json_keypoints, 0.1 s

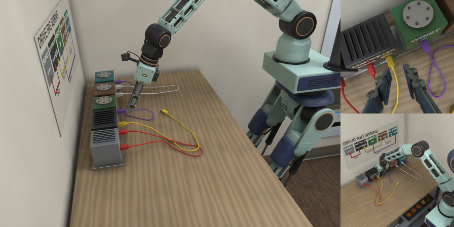R 715 94 110, 40 -5 -91, -15 -99 -1, 28. Base. Camera 736 1088 649, -14 -85 -51, -98 19 -3
{"arm": {"points": [666.9, 100.2, 219.9, 718.9, 117.6, 110.4, 711.6, 70.1, 110.0]}, "base": [0.0, 0.0, 0.000]}

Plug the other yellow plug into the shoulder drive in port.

{"arm": {"points": [644.2, 95.2, 225.6, 697.8, 103.9, 116.0, 683.1, 58.2, 115.6]}, "base": [0.1, 0.0, 0.000]}
